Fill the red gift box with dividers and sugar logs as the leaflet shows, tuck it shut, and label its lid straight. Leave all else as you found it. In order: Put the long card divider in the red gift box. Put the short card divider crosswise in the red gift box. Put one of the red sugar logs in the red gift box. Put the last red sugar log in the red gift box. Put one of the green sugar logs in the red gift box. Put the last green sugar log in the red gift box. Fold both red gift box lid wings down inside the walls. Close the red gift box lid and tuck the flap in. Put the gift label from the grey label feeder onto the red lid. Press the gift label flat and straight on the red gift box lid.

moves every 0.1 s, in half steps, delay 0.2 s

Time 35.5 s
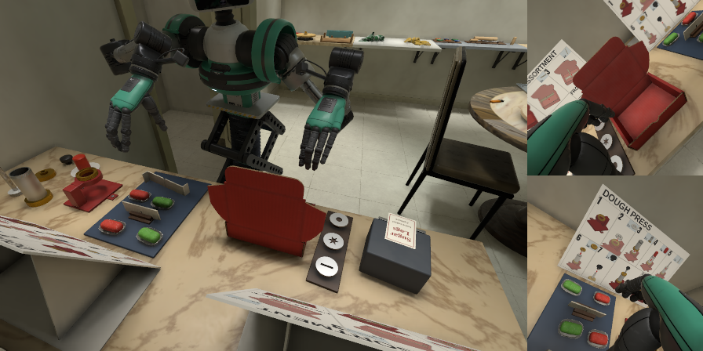C538 R427571384500600500449500414096t515488623i521606624m504606625r487607622l472604602e385544468 L531583381500600501552499585096t515512623i521394624m504394625r487393622l472396602e566592455

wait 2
Li501500500r500511501l500502501
Li502500500m501500500r500542494l502524507
Li502500500m502500500r502563467l506554496
Lr503549448l507560468
Ll505537455
Lr501503481l501510466
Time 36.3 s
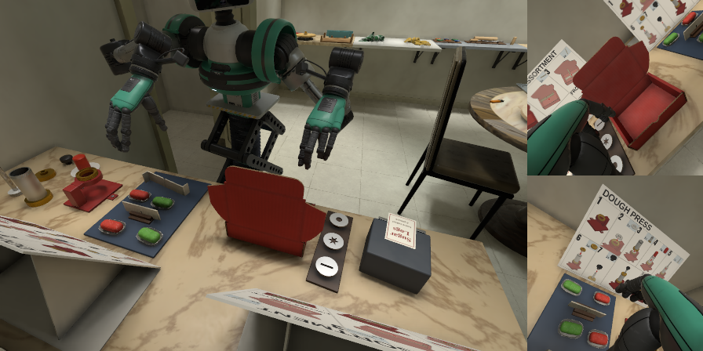C538 R427571384500600500449500414096t515488623i521606624m504606625r487607622l472604602e385544468 L531583381500600501552499585096t515512623i523395624m506394625r489458589l477452596e566592455

Ll500500486
Lr500500498l500498495
Lr500499496l500499497
Ri501500500r500489501l500498501
Ri502500500m501500500r500458494l502476507 Lr500500498
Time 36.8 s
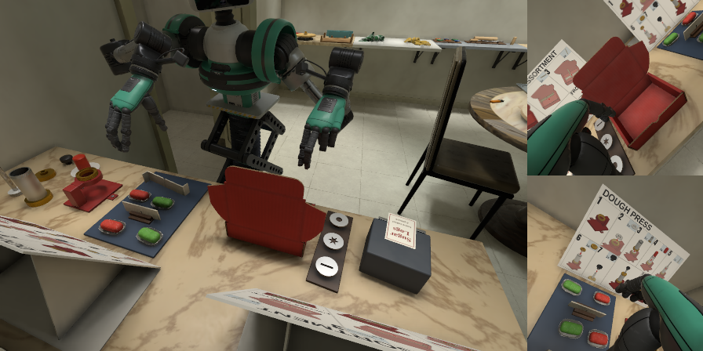C538 R427571384500600500449500414096t515488623i521606624m504606625r487607622l472604602e385544468 L531583381500600501552499585096t515512623i523394624m506394625r490460569l478461561e566592455

Ri502500500m502500500r502437467l506446496 Lr500500499
Rm502500500r503451448l507440468
Rl505463455
Rl501490466
Rl500500486
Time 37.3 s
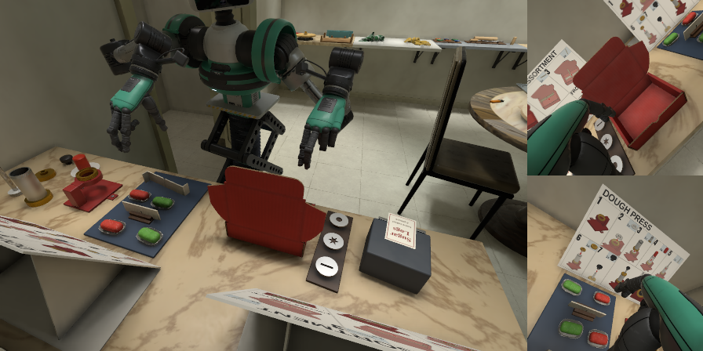C538 R427571384500600500449500414096t515488623i523606624m506606625r490540574l479538576e385544468 L531583381500600501552499585096t515512623i523394624m506394625r490460566l478461560e566592455

Ri500498501r500501495l500501494
R496502509t500505501i500494501m500495500 L498494499501498503500
R490506522497500503500i500493501r500500497 L497488497499496506500e507492499
R481522537494500504500t500509501i501490500m500490500 L494478493501490512500e515484496
R474544552491500505500t500512501i501489500m500488500 L491466491502484519500e519476493
